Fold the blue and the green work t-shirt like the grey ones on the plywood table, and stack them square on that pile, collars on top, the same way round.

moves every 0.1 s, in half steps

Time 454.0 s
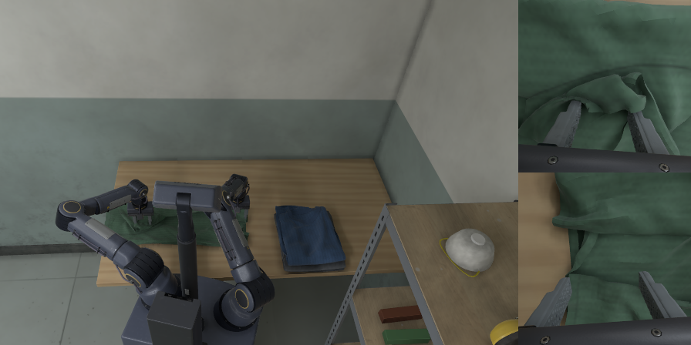C545 R506892568500600500401500487075e487795502 L400901559500600500401500487052e354819500

L511496453
L511494453e489490474
L508488456e492492477
L508478462
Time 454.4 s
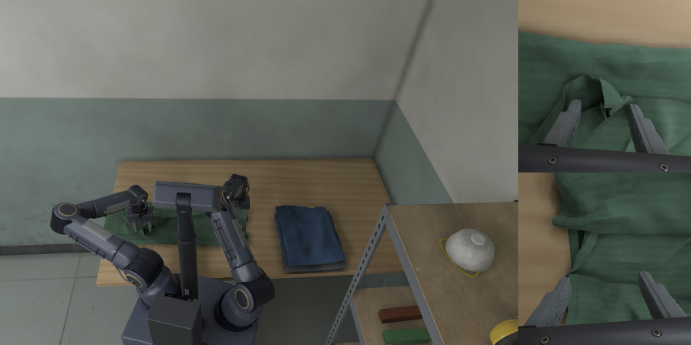C545 R506892568500600500401500487075e487795502 L402899549500600500401500487052e352817494

L505466476
L503458494
L501460507
L500466514
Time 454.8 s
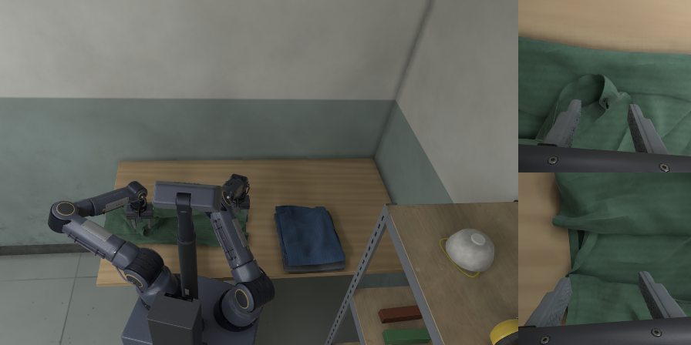C545 R506892568500600500401500487075e487795502 L402891548500600500401500487052e352811492

L498474516
L500482514
L500490506
hold
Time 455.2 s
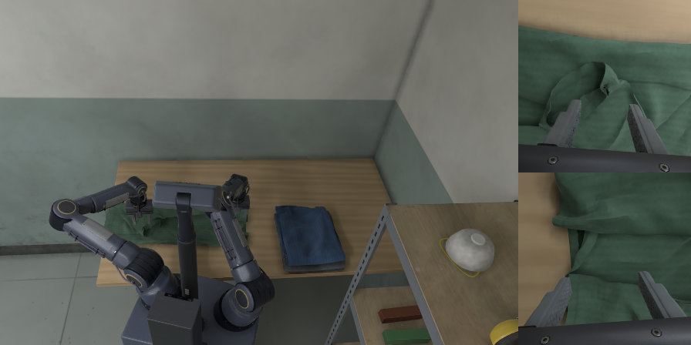C545 R506892568500600500401500487075e487795502 L401888551500600500401500487052e353810493

L501498499
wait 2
L499504493500500500460
L499510487500500500460
L497516483500500500460
